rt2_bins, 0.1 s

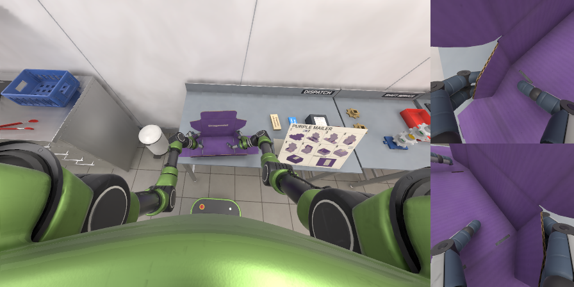R 595 -80 32, 54 67 -51, 84 -43 32, 76, tips 0 -47 145, 12 46 146, -12 46 146. L 580 166 30, 70 -13 -70, -54 -75 -39, 46, tips 0 32 130, 12 -30 130, -12 -32 131. Base. Camera 95 4 944, 44 3 -90, 7 -100 0

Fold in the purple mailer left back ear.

0 128 128 128 128 128 128 133 128 128 128 128 128 128 128 128 128 125 126 129 119 130 137 164 128 128 128 128 128 128 128 128 128 128 128 128
